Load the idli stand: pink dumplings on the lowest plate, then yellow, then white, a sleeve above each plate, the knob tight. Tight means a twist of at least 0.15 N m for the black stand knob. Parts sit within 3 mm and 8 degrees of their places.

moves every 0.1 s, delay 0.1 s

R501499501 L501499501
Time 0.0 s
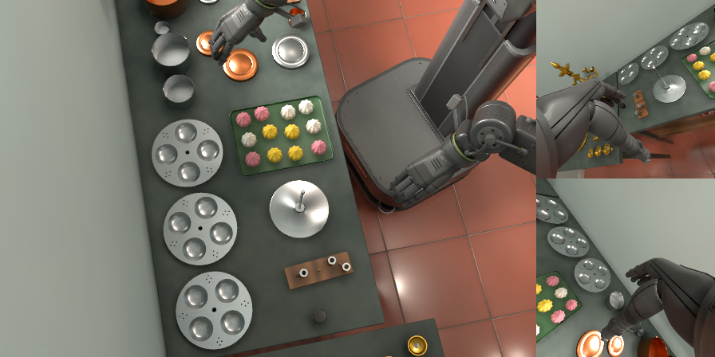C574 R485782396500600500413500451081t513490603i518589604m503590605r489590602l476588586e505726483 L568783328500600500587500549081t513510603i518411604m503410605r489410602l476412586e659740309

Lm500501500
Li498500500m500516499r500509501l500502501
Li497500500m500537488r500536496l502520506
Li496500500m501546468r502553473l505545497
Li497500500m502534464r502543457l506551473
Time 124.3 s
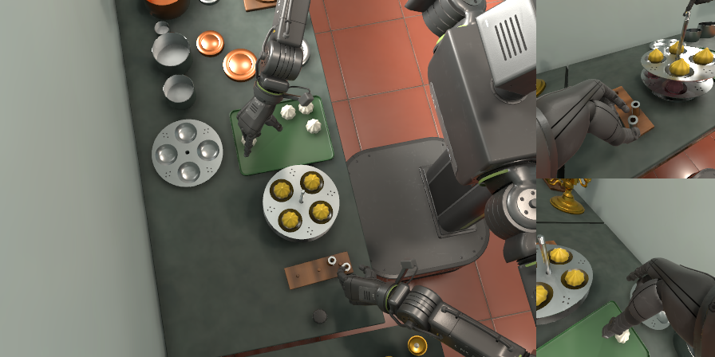C574 R495816359517597480422500437055t512493604i513585605m506537562r492534556l482533550e527754452 L543839293494584554599500511017t513481604i513440605m505463562r491467556l482467550e628776234

L496519504
L499513502
hold
L501502501
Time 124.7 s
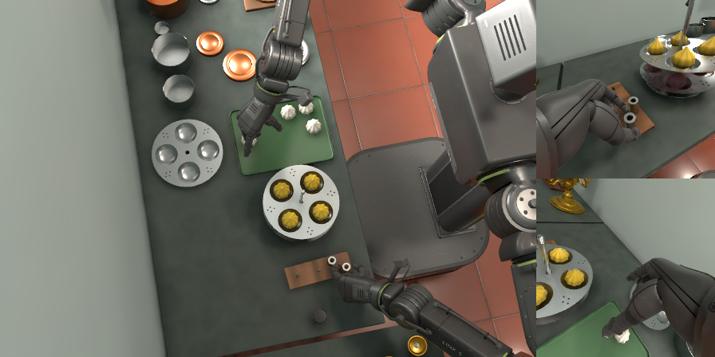C574 R495816359517597480422500437055t512493604i513585605m506537562r492534556l482533550e527754452 L542844294494584554599500511017t513481604i513440605m505463562r491467556l482467550e624776233

Lt500498500i500503500
Lt500496500i500505500
Li500505500
Lt500496500i500505500
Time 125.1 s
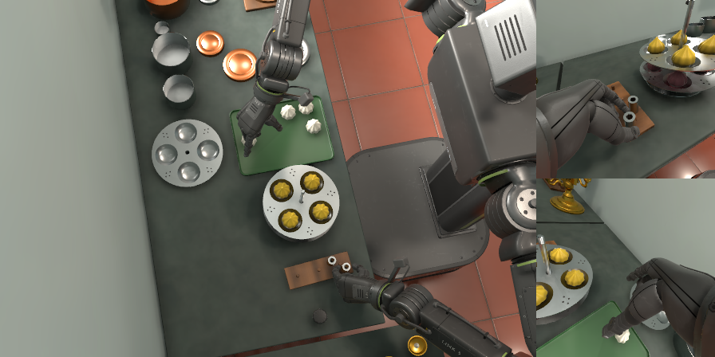C574 R495816359517597480422500437055t512493604i513585605m506537562r492534556l482533550e527754452 L542845294494584554599500511012t513478604i513444605m505463562r491467556l482467550e623776233

Lt500497500i500505500
Lt500497500i500505500
Lt500497500i501506500
Lt500501500i500502499
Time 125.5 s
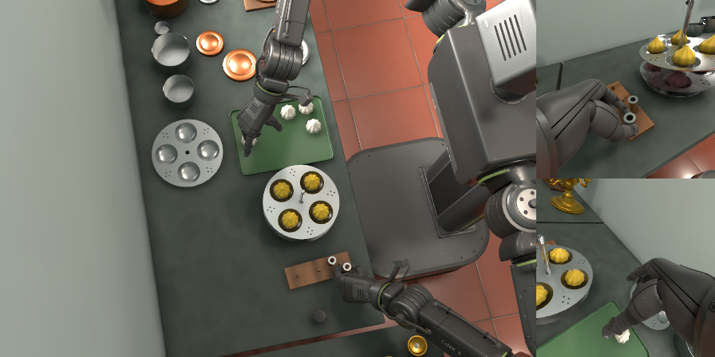C574 R495816359517597480422500437055t512493604i513585605m506537562r492534556l482533550e527754452 L542844294494584554599500511007t513476604i513449606m505463562r491467556l482467550e623776233

Lt500496499i501505498m500500499r500499499l500500499
Lm500500497r500500498l501500498
L500498501t500494499r500500497
L499489502m500500497l501500498
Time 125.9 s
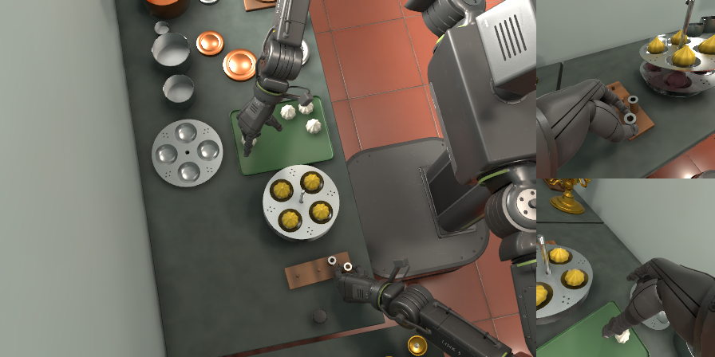C574 R495816359517597480422500437055t512493604i513585605m506537562r492534556l482533550e527754452 L542844294494584554599500511007t513476604i514450605m505463560r491467554l482467549e623776233

L497478503500501500500r500500498l500500498
L491464509m500500498r500499498
L484453516500502500500
L476448524500503500500
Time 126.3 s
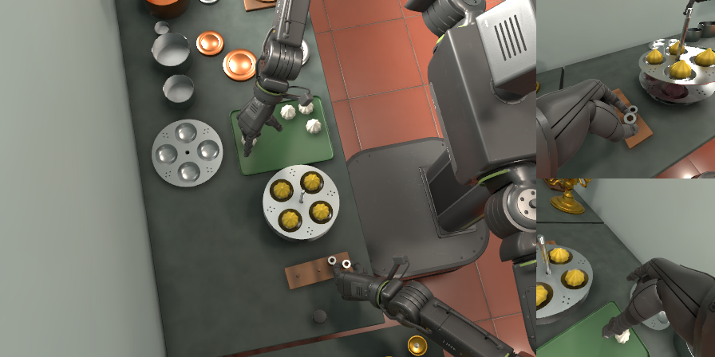C574 R496815359517597480422500437055t512493604i513585605m506537562r492534556l482533550e527754452 L539835296495584554599500510007t513476604i514450605m505463558r492466551l482467547e623775233

L471447531500504500500
L469449536
L469450540500503501500e443484500
L470452542500503501500e441483504
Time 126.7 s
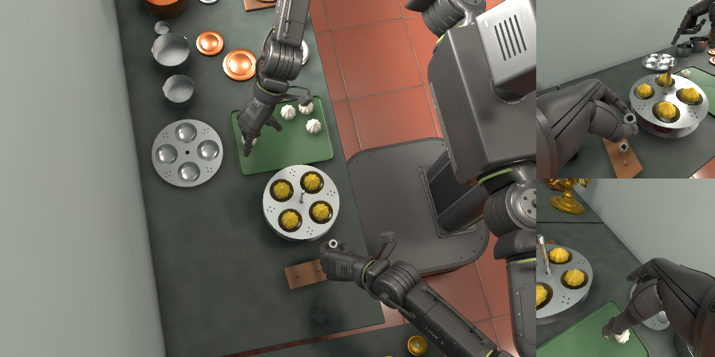C574 R495816359517597480422500437055t512493604i513585605m506537562r492534556l482533550e527754452 L530819306497584554600500506007t512476604i514450605m506463557r492466551l482467547e609770232

L471453545501503501500
L472455548501503500500
L475459548501503500500t502495499i500504499l500499499
L481475542
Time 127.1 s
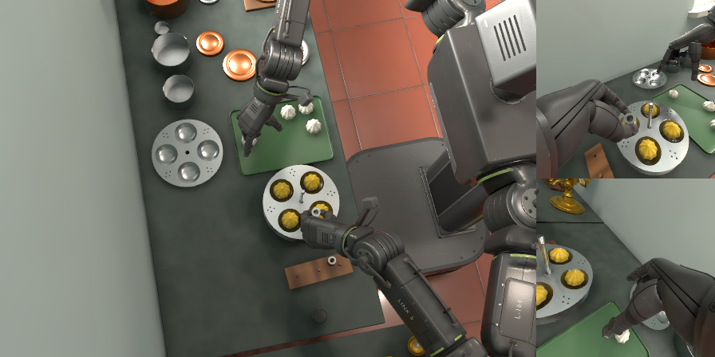C574 R495816359517597480422500437055t512493604i513585605m506537562r492534556l482533550e527754452 L520805321499584554600499503007t513475604i513450605m506463557r492466551l482467547e589764236

L487492532
L494501519
L498503509500500501500
hold
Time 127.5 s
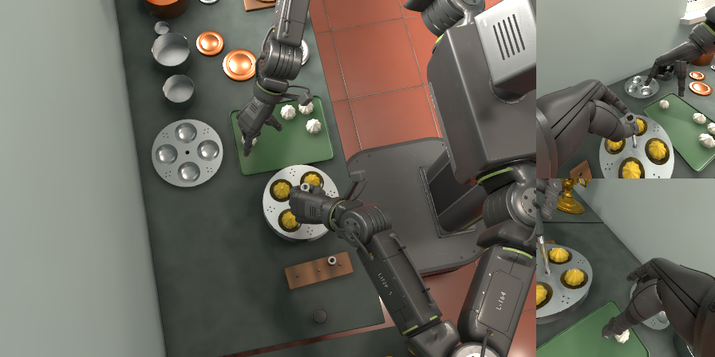C574 R495816359517597480422500437055t512493604i513585605m506537562r492534556l482533550e527754453 L517803329499584554600500502007t514475604i513449605m506463557r492466551l482466546e579762240

hold
hold
hold
L500502500499500502500
L499504499498500503500
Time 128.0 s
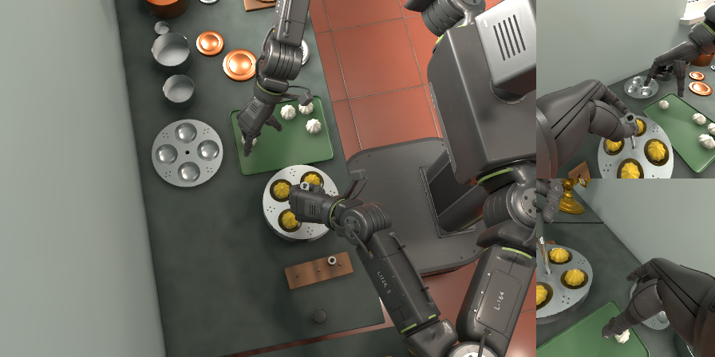C574 R495816359517597480422500437055t512493604i513585605m506537562r492534556l482533550e527754453 L517803329499584554600500502007t514475604i513449605m506463557r492466551l482466546e579762240

L500507499
L500509500
L501507500t500496499
hold
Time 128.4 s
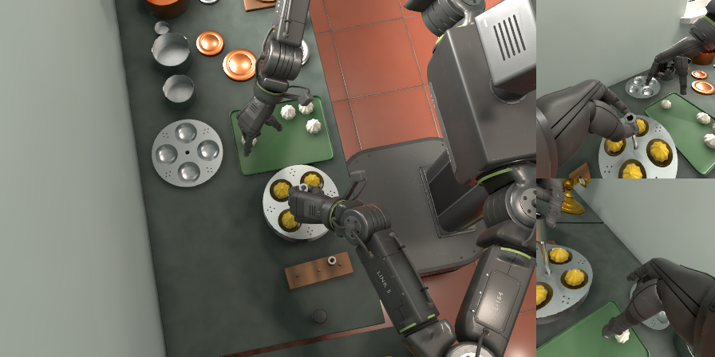C574 R495816359517597480422500437055t512493604i513585605m506537562r492534556l482533550e527754453 L516806329497585553600503502007t514475604i513449605m506463557r492466551l482466546e579764240

hold
hold
hold
R494493503 L501508500
R485489507500501500500 L501518501e496507502
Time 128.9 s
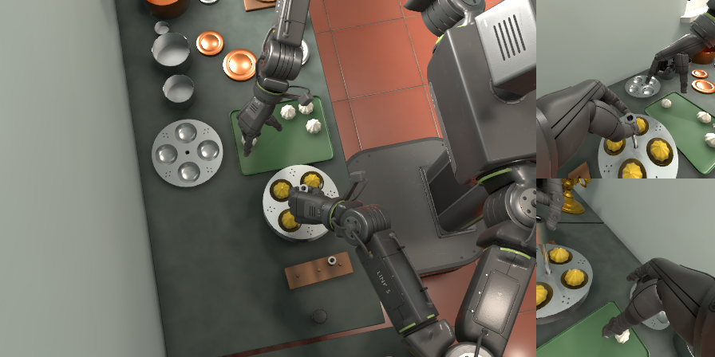C574 R495815359517597480422500437055t512493604i513585605m506537562r492534556l482533550e527754453 L516807328497585553600503502007t514475604i513450605m506463557r492466551l482466546e579764240

R468495515501503500500 L501530501e496513500
R454507521501505501500 L501538501e494518502
R444519525501506501500 L501540500
R440526527501507502500 L501538500
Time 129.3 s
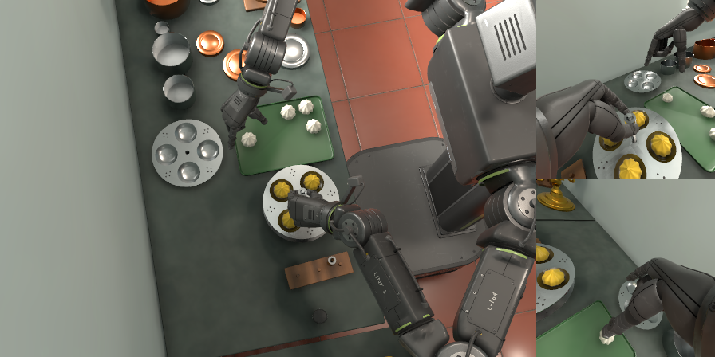C574 R482816364516597480420501440055t512493604i513585605m506537562r492534556l482533550e527755453 L516817329497585553600503502007t514475604i513450605m506463557r492466551l482466546e577769240

R439530527502508502500 L502530500
R439532528502508502500 L502522501t499496499i500503499
R440533527502508502500 L501513500t500499500i500501500
R441534527502508502500 L501506500t500501500i500499500
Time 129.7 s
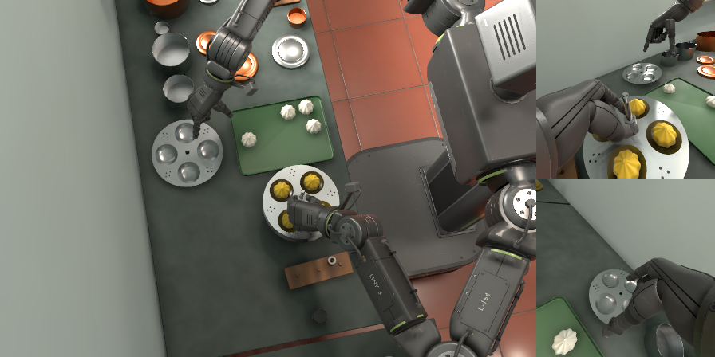C574 R462826373513597480415501447055t512493604i513585605m506537562r492534556l482533550e523763449 L516826329497585553600503502007t513476604i513449605m506463557r492466551l482466546e577774241

R443537526502507502500 Lt501502500i500499500
R446540525502507502500 L501498500t501502500i500498500
R458540520e488534471 L501491496t500503500i499497500
R472536513501504502500 L498484490499499500500t500502500i500497500m500500501
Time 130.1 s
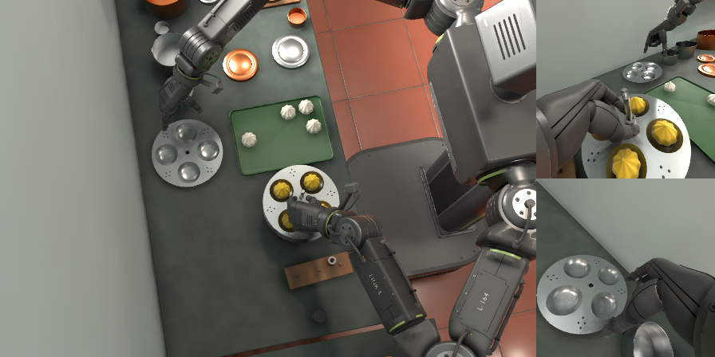C574 R446836380511598481412501452055t512493604i513585605m506537562r492534556l482533550e520771443 L516826329497585553600503502010t514478605i513448606m506463557r492466551l482466546e577775241

R486525507 L487480483498496499500t500507500i500491500m500500502r500500502l500500501
L474482480496493499500t499511500i500487500m500501503r500501502l501501502e494483504
R499505501 L458493487495489498500t499516500i500483500m500501503r500501503l501501502e475488514
R500502501 L447506499494487498500t500517500i500483500m500500503r500500502l501501502e458495524
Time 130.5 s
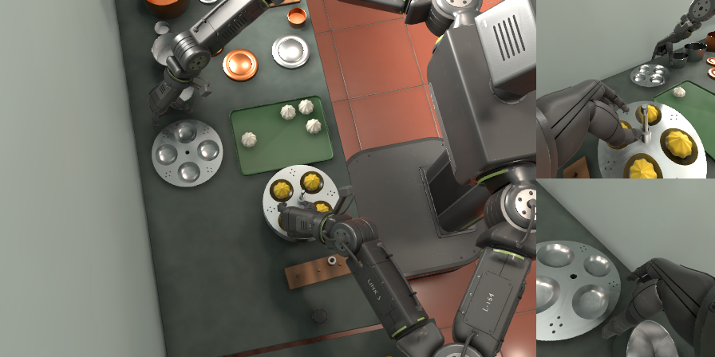C574 R441844382509598482411500454055t512493604i513585605m506537562r492534556l482533550e518778438 L509821323495587550600502508028t513489605i513433606m506464560r492467553l482467548e576770241

R500501501500500500500 L441515512493486497500t500518500i500483500e445501536
L439520521493486498500t500513499i500487499r500500501l500500501e441506543
L441522527492486498500i500493499r500500501e442509552
L442522530492486499500t500502500l500500501e446510555
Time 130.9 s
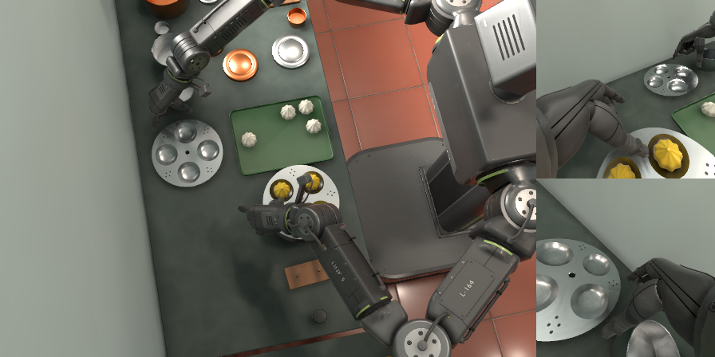C574 R440845383509598482411500454055t512493604i513585605m506537562r492534556l482533550e518778438 L489826327491590542597499523055t513507604i513416605m506463562r492466555l482468549e559770253

L444522533492485498500e449513562
L445524534493485498500e453514568
L447526535493486499500
L451530534494487499500
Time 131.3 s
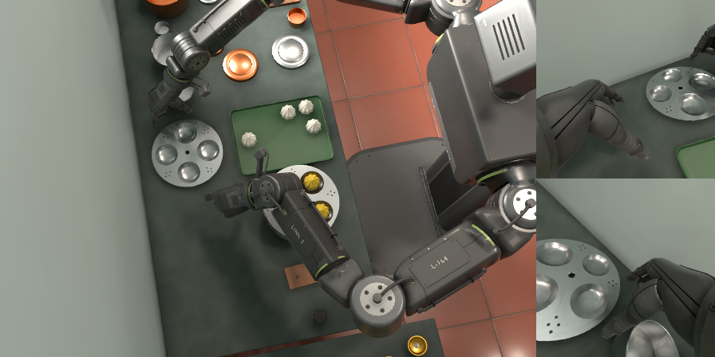C574 R440845383509598482411500454055t512493604i513585605m506537562r492534556l482533550e518778438 L471834337488594533593498538056t513507604i513414605m506463562r492466555l482468550e544774273

L462530527495491500500
L474528519
L487520510
L495512504
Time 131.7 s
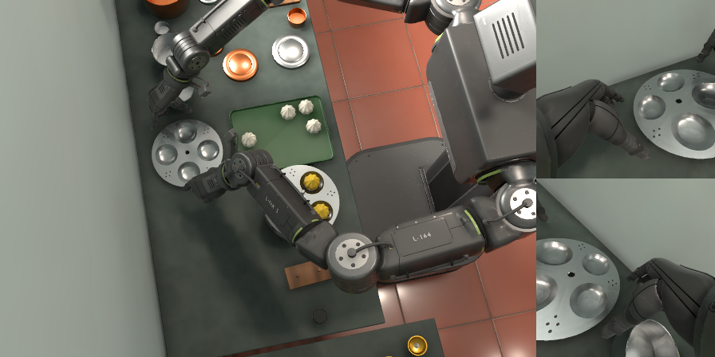C574 R440845383509598482411500454055t512493604i513585605m506537562r492534556l482533550e518778438 L460843344487595528589499545056t513507604i513414605m506463562r492466555l482468550e538781289

L499505501500499501500
hold
hold
hold
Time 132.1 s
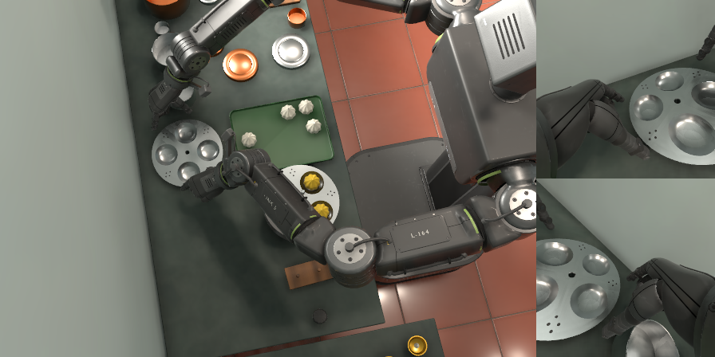C574 R440845383509598482411500454055t512493604i513585605m506537562r492534556l482533550e518778438 L460845345486595528589500545056t513507604i513414605m506463562r492466555l482468550e538782290

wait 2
R502498499
R502498498
R502498497 L501498499
hold
R502498498
L502499499
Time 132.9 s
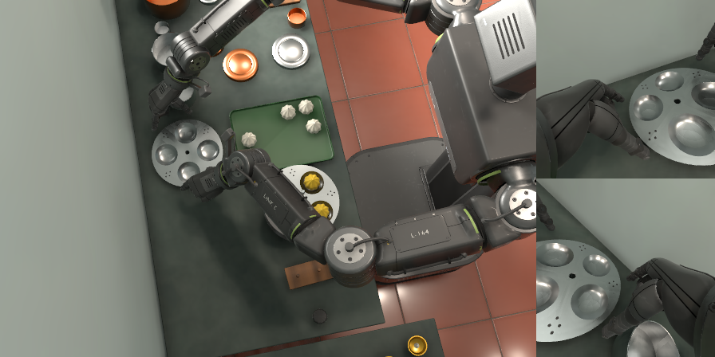C574 R441844382509598482411500455055t512493604i513585605m506537562r492534556l482533550e518778437 L460844345486595528589500545056t513507604i513414605m506463562r492466555l482468550e538782290

hold
hold
R502506500t500497499i500504499 L501506500t500503499i500497499
R502513500 L501513500
R503519499 L501519501
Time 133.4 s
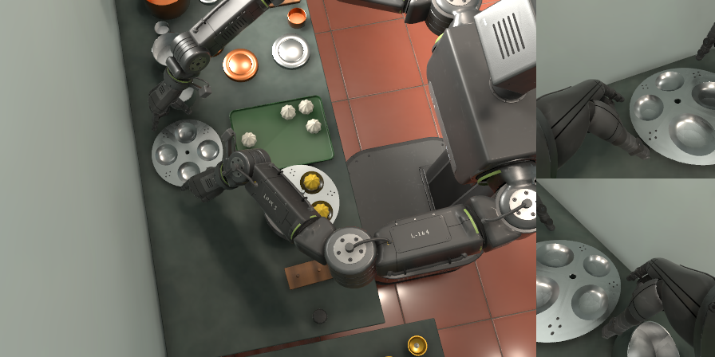C574 R441845382509598482411500454058t512491604i513587605m506537562r492534556l482533550e518779437 L460845345486595528589500545058t513509604i513413604m506463562r492466555l482468550e538783290

R503520498 L501520501e499510509
R504514496 L500515502
R504507494 L499507504
R505502493 L498502506
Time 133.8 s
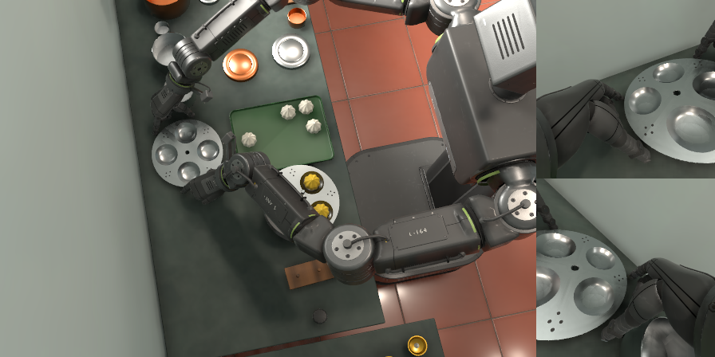C574 R441851382510598481411500454060t512490603i513589604m506537562r492534556l482533550e518782436 L459851345486595528589500545060t513510603i513411604m506463562r492466555l482468550e538785293

R505500492 L498500506
Rt501500500 L499500505
R503500496 Li501500500
Rt502500500
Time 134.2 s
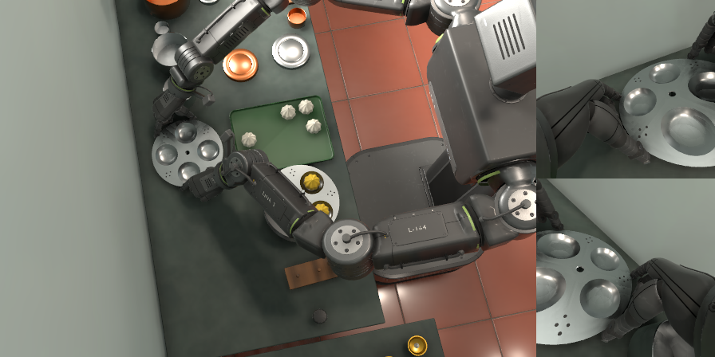C574 R442851380509598482411500455061t511489603i511589604m506537562r492534556l482533550e518782435 L459851347486595528589500546061t511511603i511411604m506463562r492466555l482468550e537785295

Rt502508502 Lt502495502i502503501
Rt502511502 Li501506502
hold
Lt502500500i502506501
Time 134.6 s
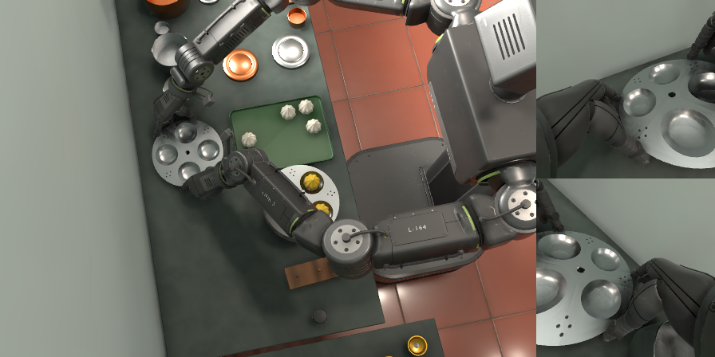C574 R442851380509598482411500455059t510492603i511590603m506537562r492534556l482533550e518781435 L459851347486595528589500546060t511510603i511413604m506463562r492466555l482468550e537785295

hold
Rt503508501 Li502506501
Li502505501
Rt503507501 Li502505501
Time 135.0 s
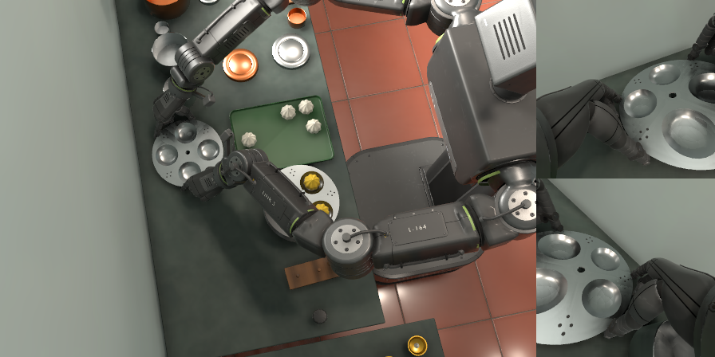C574 R442851380510598482411501454057t510494604i511591603m506537562r492534556l482533550e518781435 L459851347485595527589500546060t511512603i510415605m506463562r492466555l482468550e537785295

Li502505501
Li502504501
Ri501494502r500500499l500500499
Rt503506502i501493503m500500498r500500498l500500498 Lt501493502i502502501
Rm500500497r500500497 Lt501489503i502504501m500500499r500500499l500499499
Rl500500498 Lm500500497r500500498l500499498
R502499498m500500498r500501498l500500498 L501500502r500500497
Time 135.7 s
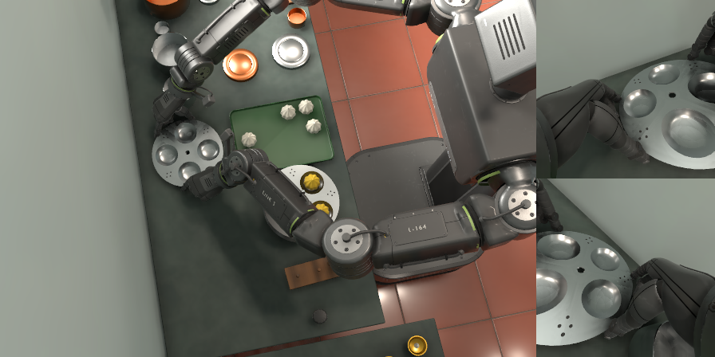C574 R442851380510598482411500454057t509493604i511589604m506537559r492534553l482533548e518781435 L459851347485595527589500546058t511510603i510414605m506463561r492466554l482467549e537785295

R503496498 L501496502m500500497l500500498
R503490497 L502491501
R506480496 L504481499500501500500t502492502m500500498r500499498
R511470494499501500500e500476508 L508471497500502500500
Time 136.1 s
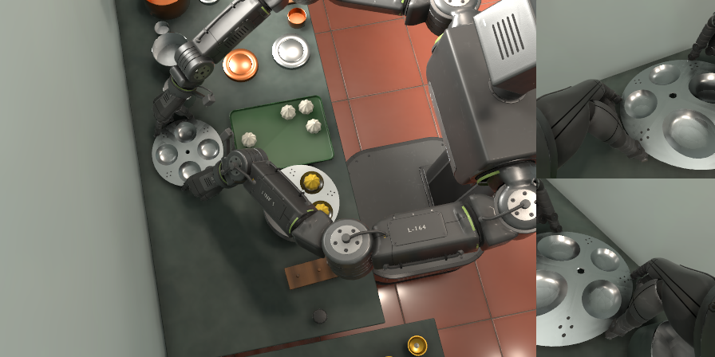C574 R442849380510598482411500455056t508494604i511589604m506537558r492534552l482533547e518780436 L459849347486595527589500546055t510508604i510417605m506463558r492466552l482467547e537784294

R519460491499503500500e502465513 L515461493500504500500
R527454488500504500500 L521454489500505500500
R534451484500505500500 L527451485500506500500
R540451481500506500500 L532451482500506500500e513469460
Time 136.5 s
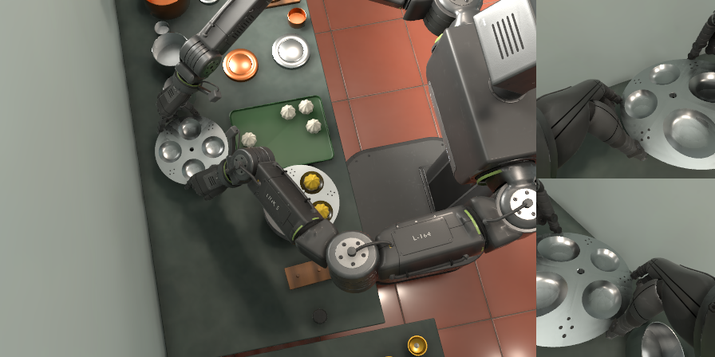C574 R449836377509598481409500458056t508494604i511589604m506537558r492534552l482533547e520767442 L464836344487595528591500542054t509507604i510417605m506463557r492465551l482467547e539776284

R544453479500506500500 L536452480500506500500e518469458
R547455478500506500500 L539454479501506500500e520470460
R550457477500506500500 L542457478501507500500
R551459476500505500500 L543460477500507499500
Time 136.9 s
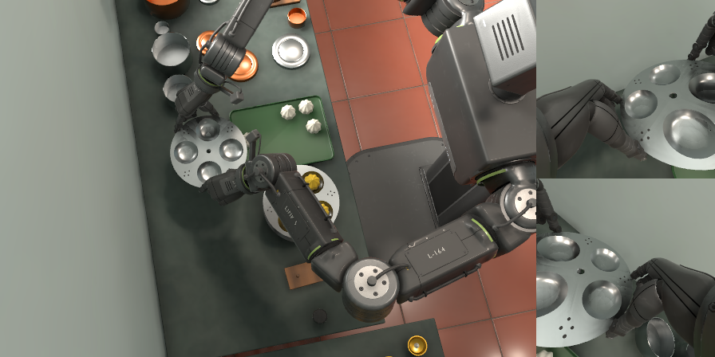C574 R462822371507598481407500464056t507494604i511589604m506537558r492534552l482533547e523755446 L475822337488595529593501537054t509507604i510417605m506463557r492465551l482467547e545767270

R553462475500505499500e508473501 L545463476500507499500
R554465474500505499500e507473498 L546465476500507499500
R555467474500506500500e506474494 L547468475500507499500
R557470473500506500500e504476490 L548470475500507500500
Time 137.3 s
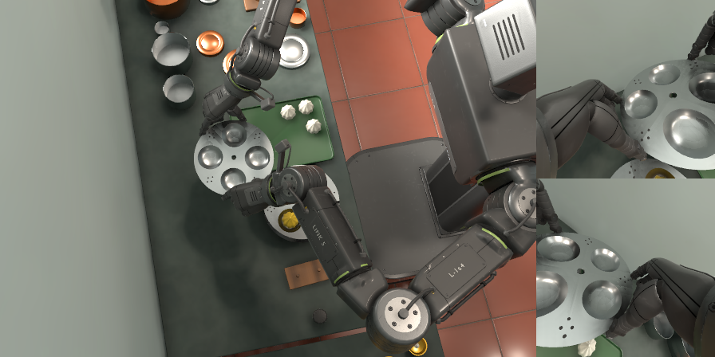C574 R479811363506598480405500470056t507494604i510589604m506537558r492534552l482533547e526747447 L489811328490595529595500531054t509507604i510417605m506463557r492465551l482467547e555760258

R558473473500506500500e503477486 L550473474500507500500
R559476472500505500500e501477481 L551476474500506500500
R560481472499505500500e500477476 L552481473500506499500
R559487472500505499500 L552487474500506499500
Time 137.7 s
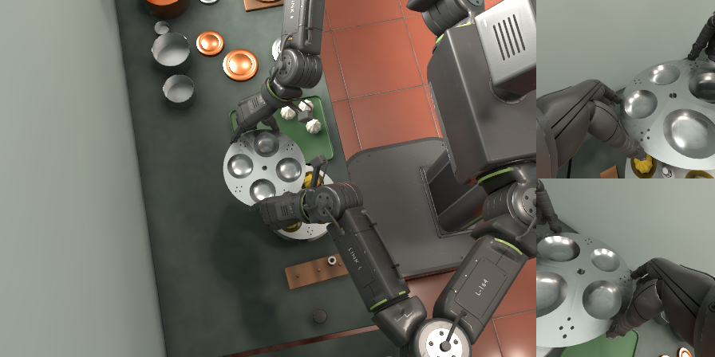C574 R497803355504598480403499476056t507494604i510589604m506537558r492534552l482533547e527739442 L505803319492595530597501525054t509507604i510417605m506463557r492465551l482467547e570757246

R554496474500504499500 L548496477500506499500
R545505478500503499500 L541505481
R531510485 L529511488
R519512491 L517512494
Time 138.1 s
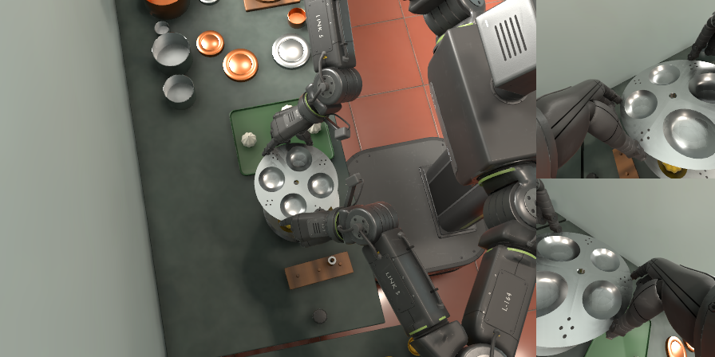C574 R511803348504598480402500480056t507494604i510589604m506537558r492534552l482533547e526735433 L518804312494595530598500520054t509507604i510417605m506463557r492465551l482467547e584760238

R509509496 L509509499
L504505502
hold
hold
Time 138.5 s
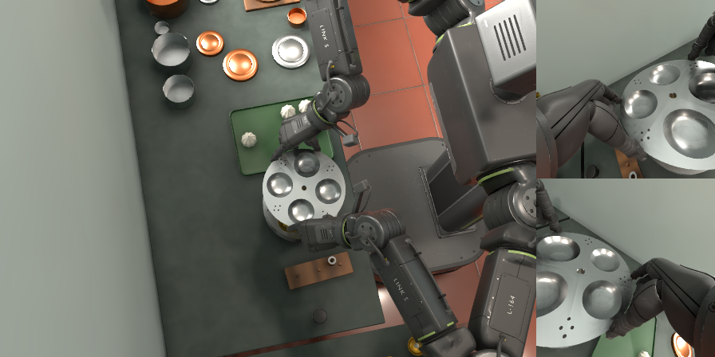C574 R513806347504598480402500481056t507494604i510589604m506537558r492534552l482533547e524736431 L520806311494595530598500520054t509507604i510417605m506463557r492465551l482467547e586762237

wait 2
R501502499499500500500 L500502502
R500506499 L500505502499501500500
R500509499 L500508502
R500511499 L500510503
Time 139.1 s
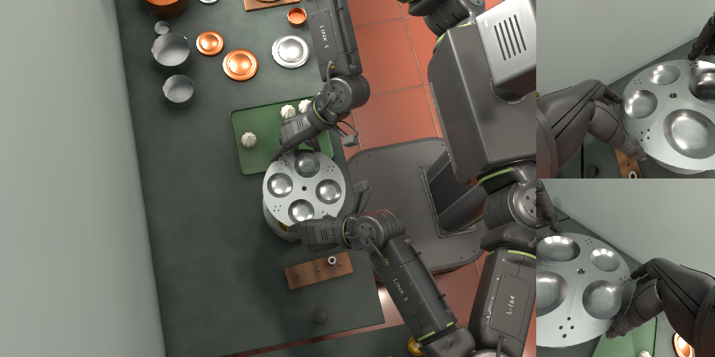C574 R513807347504598479402500481056t507494604i510589604m506537558r492534552l482533547e524738431 L520807311494595530598500520054t509507604i510417605m506463557r492465551l482467547e585762237

R501511499 L501510503
R501509499e497504495 L501509503
R501506499e498502496 L501506502
Re499500497
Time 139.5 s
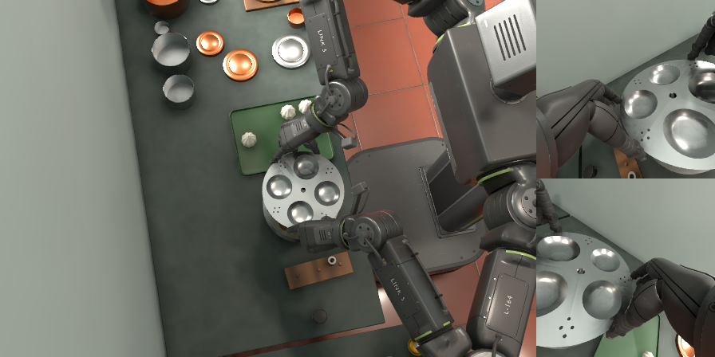C574 R513811347505598479402500481056t507494604i510589604m506537558r492534552l482533547e523739430 L520810311495595529598500520054t509507604i510417605m506463557r492465551l482467547e585764237

L501501502
hold
hold
hold
R504503500499504500500 L499503503500504500500
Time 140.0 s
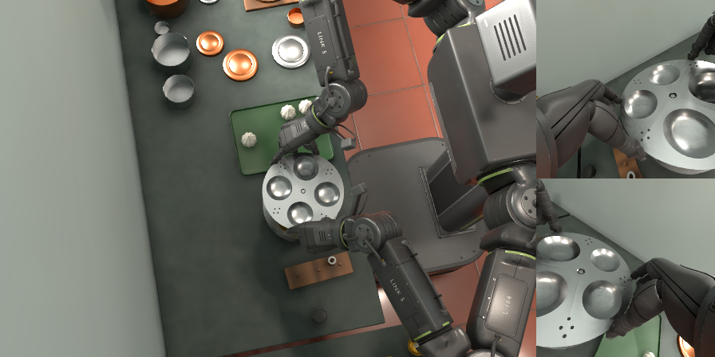C574 R513811347504598479402500481056t507494604i510589604m506537558r492534552l482533547e523739430 L520811311495595529598500520054t509507604i510417605m506463557r492465551l482467547e585764237

R506506500499508500500 L496506502500508500500
R509510500500512500500 L493510502500512500500
R510513500500514500500e496499476 L492513502500515500500
R512514499500516500500e499492468 L491515502500517500500
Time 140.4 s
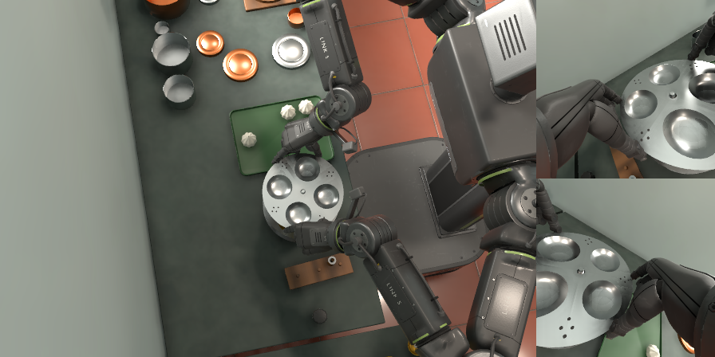C574 R515814347503598479400501491056t507494604i510589604m506537558r492534552l482533547e521740426 L518814311498595530600499509054t509507604i510417605m506463557r492465551l482467547e585765237

R512515499500517500500e502487463 L490515502500517501500e496503501
R512515499500517500500e503487461 L490515503500518501500e494502502
R511515499500516501500e504487460 L491515504500517501500e492501503
R510514499500514501500e504491464 L492515504500515501500
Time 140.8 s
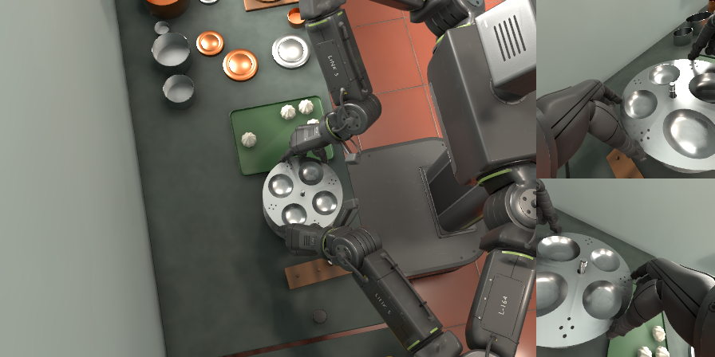C574 R519819347499598478400501510056t507494604i510589603m506537558r492534552l482533547e522736414 L515819311504596529600499491054t509507604i510417605m506463557r492465551l482467547e584766238

R508513500500511501500e504494470 L494514503500511500500l501499499
R506509504500507500500e502497484 L496510498500507500500t504496502i503501501m500500501r500500501l501500500
R505506509e501498496 L498505493t504499501i503499500m500500503r500500502l500500501
R504502513 L498502489t503501500i502497499m500500505l500501503
